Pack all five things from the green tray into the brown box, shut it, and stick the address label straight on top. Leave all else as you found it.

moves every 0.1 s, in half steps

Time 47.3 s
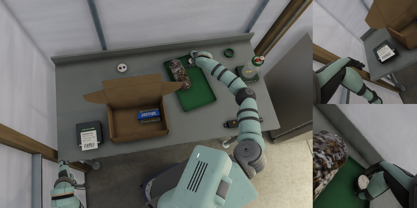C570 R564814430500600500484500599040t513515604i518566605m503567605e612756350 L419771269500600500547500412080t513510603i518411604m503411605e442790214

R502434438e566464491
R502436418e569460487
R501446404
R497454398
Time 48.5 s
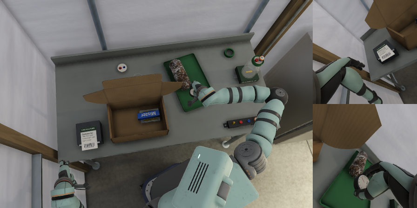C570 R557787367500600501484499599040t513515604i518566605m503567605e637739343 L419771269500600500547500412080t513510603i518411604m503411605e443790214

R441480410
R428486419
R417490428
R411494436
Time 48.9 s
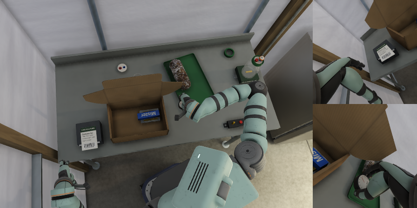C570 R541785350500600500484500599040t513515604i518566605m503567605e618741351 L419771269500600500547500412080t513510603i518411604m503411605e443790214

R408498444
R404502451
R403504455
R401504459
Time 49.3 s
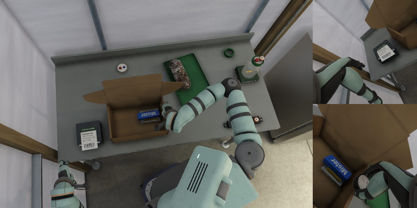C570 R519786339501600500484500599040t513515604i518566605m503567605e590739354 L419771269500600500547500412080t513510603i518411604m503411605e443790214

R401506465e392512480
R400510469e400524471
R424510477500500502500e426522473
R467502490
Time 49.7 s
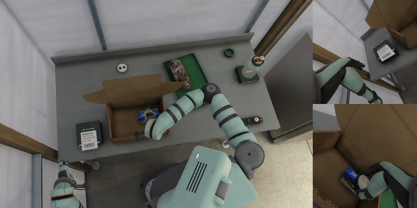C570 R500789333501600500484500599040t513515604i518566605m503567605e568741349 L419772269500600500547500412080t513510603i518411604m503411605e442790214

hold
Rt501509499i500494500
R504498500t501507499i500495500m500498500
R478504496
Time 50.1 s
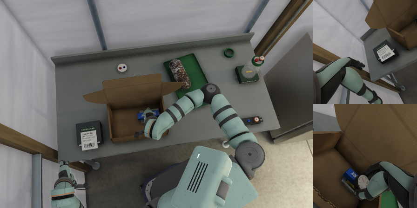C570 R499789333500600500484500599040t513514604i518567606m503567605e567742348 L419771269500600500547500412080t513510603i518411604m503411605e442790214

R433512489
R407524493i500494499m501497500
R406534505t500509499i500493499
R430550525t500510498m500496499
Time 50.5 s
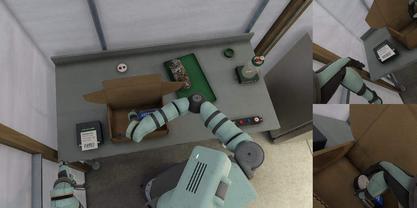C570 R480796333501600500485500599040t513514604i518566605m504567605e554748340 L419772269500600500547500412080t513510603i518411604m503411605e442790214

R469568548t500511498i499493499
R498572552
R511564539
R512554523i500493499
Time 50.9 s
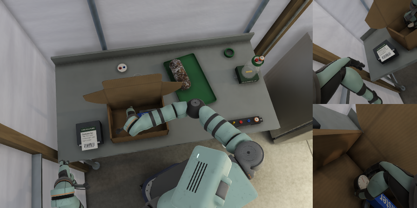C570 R478811343501600500485500599040t513515604i518566605m503567605e554757337 L419771269500600500547500412080t513510603i518411604m503411605e442790214

R509544511
R506530502t501509499i500494500m501497500
R504510500t501507499i500495500m501498500
hold
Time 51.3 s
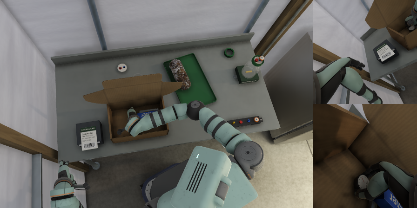C570 R479817344500600500484500599040t513514604i518567606m503567605e555760336 L419771269500600500547500412080t513510603i518411604m503411605e442790214

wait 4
R504496500
hold
hold
hold
Rt500504500i500497500m500499500
R502494498t500499500i500499500m500499500
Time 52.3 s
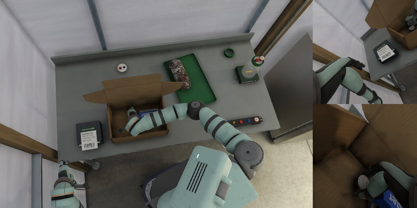C570 R479817344500600500484500599040t513514604i518567606m504567605e556760336 L419771269500600500547500412080t513510603i518411604m503411605e442790214

Ri500501500m500501500
R504494498t500499500i500502500m500502500
R504494498t500498500i500503500m500503500
R504488498t500497500i500503500m500504500
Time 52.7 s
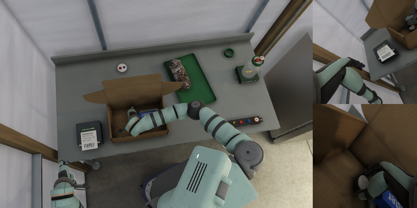C570 R479816344500600500484500599044t513512604i518568606m504569606e556760336 L419771269500600500547500412080t513510603i518411604m503411605e442790214

R514456495500496500500t500491500i500508500m500508500
R526424492500488500500t500488500i500510500m500511500
R541408491502478498500m500508500
R556404492504472498500
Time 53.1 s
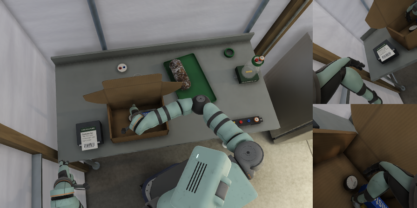C570 R484803342500600501475499597065t513502605i518578606m503579606e562755342 L419771269500600500547500412080t513510603i518411604m503411605e442790214

R564406491504468498500
R568410491502464496500i499501500
R570416493502462496500
R572418493504462498500
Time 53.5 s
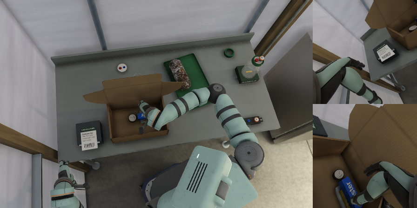C570 R498783341501600504450497587068t513499604i518580606m503580606e577745351 L419771269500600500547500412080t513510603i518411604m503411605e442790214

R572416493504464496500
R574416493502464496500
R574416499502464496500
R573416509502466496500
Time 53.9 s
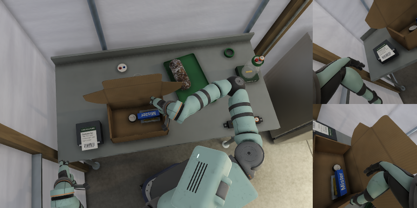C570 R514766340501600507428496570068t513499604i518580606m503580606e596736355 L419771269500600500547500412080t513510603i518411604m503411605e442790214

R570420531502468498500
R568428551502468498500
R567440565504468498500
R565452574504466498500e575514479
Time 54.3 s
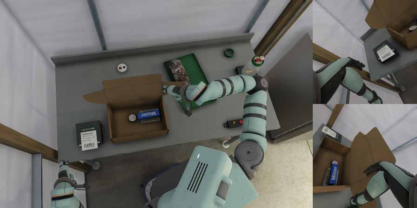C570 R528750351500600510413495550068t513499604i518580606m503580606e617732353 L419771269500600500547500412080t513510603i518411604m503411605e443790214

R560470578504464498500
R552488581504464498500
R544512583506462498500
R536536582506464496500
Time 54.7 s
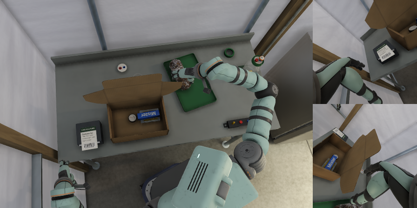C570 R540748369498599512403496523068t513499604i518580606m503580606e627738349 L419771269500600500547500412080t513510603i518411604m503411605e442790214

R523560577506466496500
R513576569506468498500
R507584564504472498500e470564498
R502588558504474498500e462560499
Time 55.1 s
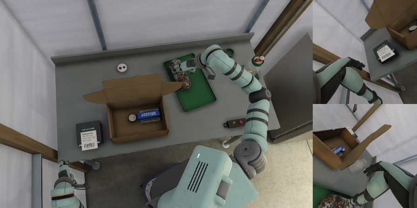C570 R543764386497599513400497499068t513499604i518580606m503580606e624751348 L419771269500600500547500412080t513510603i518411604m503411605e442790214

R500590554506474498500e458552499
R502590554506474498500
R506588556506470498500
R510580557506468496500
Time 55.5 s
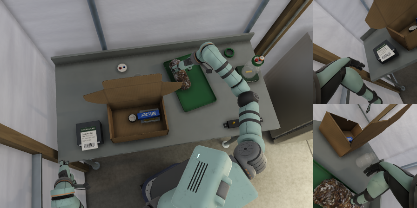C570 R544784399494599515402498478068t513499604i518580606m503580606e614760348 L419771269500600500547500412080t513510603i518411604m503411605e442790214

R515550547506472496500
R518522533506478498500
R511504515504488498500
hold
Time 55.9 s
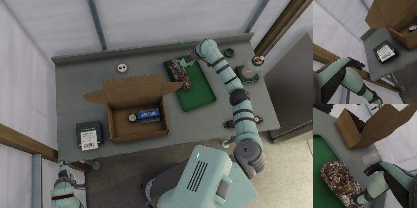C570 R547792408493598516407499463068t513499604i518580606m503580606e606759350 L419771269500600500547500412080t513510603i518411604m503411605e442790214

hold
hold
R502498498500500500500
hold
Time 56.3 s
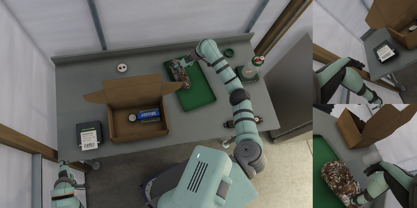C570 R547792407494598516407500462068t513499604i518580606m503580606e606759350 L419771269500600500547500412080t513510603i518411604m503411605e442790214

R500506498500502500500t500494500i500506500m500506500
R500524496500506500500t500491499i500508499m500509500
R500536496500506500500t500492499i500507499
R500534498
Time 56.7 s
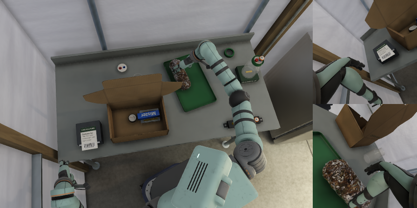C570 R547797407494599516406500465081t513492604i518588605m503588606e606761349 L419771269500600500547500412080t513510603i518411604m503411605e442790214

R502530498500502500500
R502530496
R502528496i500501500
R502526498
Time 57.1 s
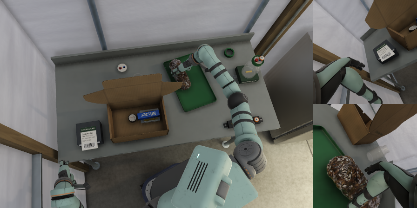C570 R547804407494599516406500466081t513490603i518588605m503589606e605765347 L419771269500600500547500412080t513510603i518411604m503411605e442790214

R502526498
R500526498
R500520498
hold
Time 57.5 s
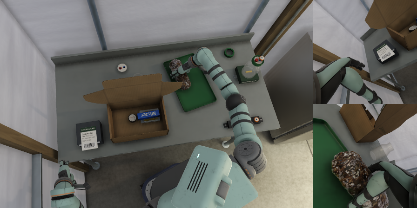C570 R547811407494599516406500466081t513490603i518589604m503589606e604767347 L419771269500600500547500412080t513510603i518411604m503411605e442790214

hold
hold
hold
Rt500504501i500493501m500496500
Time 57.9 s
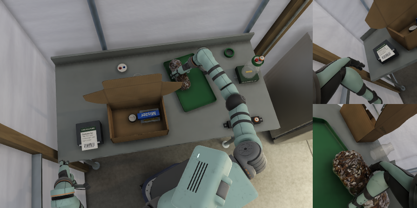C570 R547811407494599516406500466081t513490603i518589604m503589606e604767347 L419771269500600500547500412080t513510603i518411604m503411605e442790214

Rt500509501i500497501m500491500
Rt500508501m500489499
Rt500502500i500499500m500499500
Rt500507501i500491501m500501500
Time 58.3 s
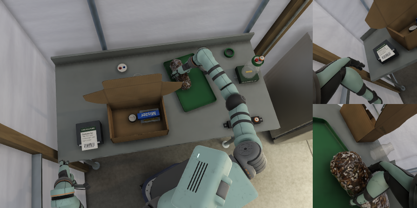C570 R547811407494599516406500466073t513497605i518585605m503580605e604767347 L419771269500600500547500412080t513510603i518411604m503411605e442790214

Rt500516501i500486501m500498500
Rt501524500i500483501m500493500
hold
R507486491502504500500t501522499i499484500m500493500
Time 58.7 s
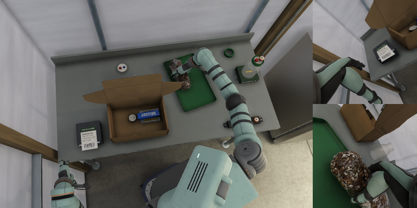C570 R547811407494599516406500466066t513502605i518579606m503580605e604767347 L419771269500600500547500412080t513510603i518411604m503411605e442790214

R518460475502512500500
R529442454500520502500
R539442433498528502500m500494500
R541452421498534500500
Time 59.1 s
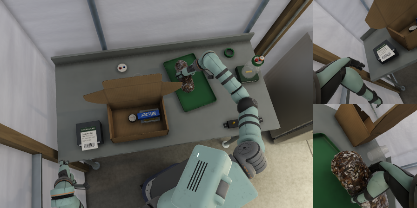C570 R553802398497598518402500481066t513502605i517579605m503580605e621769342 L419771269500600500547500412080t513510603i518411604m503411605e442790214

R536462417500536500500
R528468420498536502500
R522470420498534502500e563492461
R514468421498534500500
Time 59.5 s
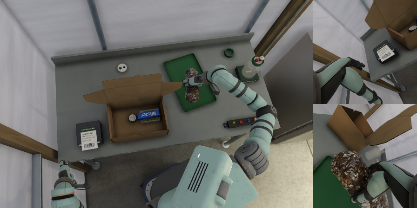C570 R559795381501598518400500508066t513502605i517579605m503580605e640767332 L420771269500600500547500412080t513510603i518411604m503411605e442790214

R504466419498536500500
R490464420498536500500
R476460421500536500500e501484508
R460456423500534500500
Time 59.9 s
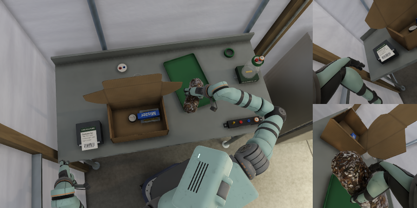C570 R558788363507598517406500535066t513502605i517579605m503580605e645763330 L420771269500600500547500412080t513510603i518411604m503411605e442790214

R443456426498534500500
R431458435498534502500
R422460441498532502500e389484570
R414462448498530500500e367474570
